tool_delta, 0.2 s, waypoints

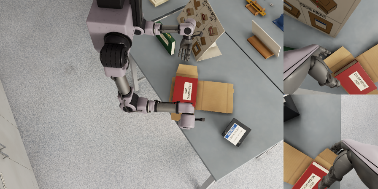R 212 1484 643, 16 50 85, -9 87 -49, 96, tips 16 -12 123, 26 106 124, 5 106 125, -16 107 122, -40 102 103. L 231 1475 1050, -16 47 -87, -8 -88 -46, 96, tips 14 -4 126, 27 -114 121, 5 -121 122, -17 -119 116, -40 -105 101. Base. Camera 1581, -4 88 47, 100 5 0

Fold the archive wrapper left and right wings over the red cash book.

Rt500500500i500500500m500500500r500500500l500500500 L500500500500500500477t502461495i501491495m500488495r499486491l499495496 B500500500
